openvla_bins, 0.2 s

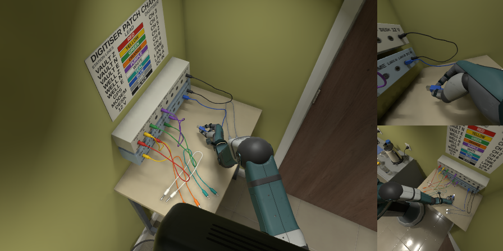R 70 17 1305, -70 -14 70, 56 -71 42, 1, tips 15 35 124, 16 57 125, 7 45 63. Base. Camera 2004, -4 -57 -82

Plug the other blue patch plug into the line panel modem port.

141 111 89 132 135 125 0 128 128 128 128 128 128 128 128 128 128 128 128
